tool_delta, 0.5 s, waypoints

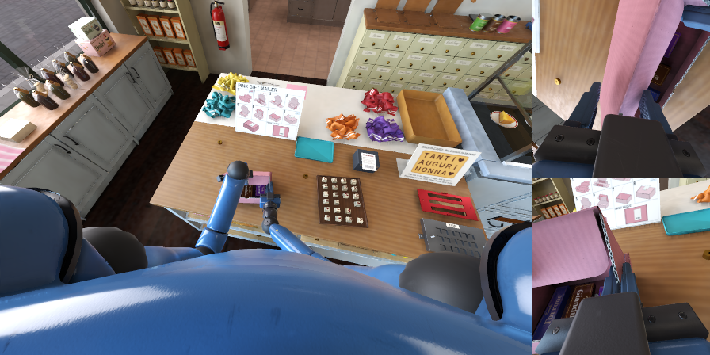R 17 815 406, -1 21 98, 100 5 -1, 6. L -107 751 422, -3 91 41, 6 42 -91, 61. Base. Camera 925, 0 88 48, 100 0 0

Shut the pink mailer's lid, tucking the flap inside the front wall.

R499499499501500501494 L500495501501500500499 B500500500
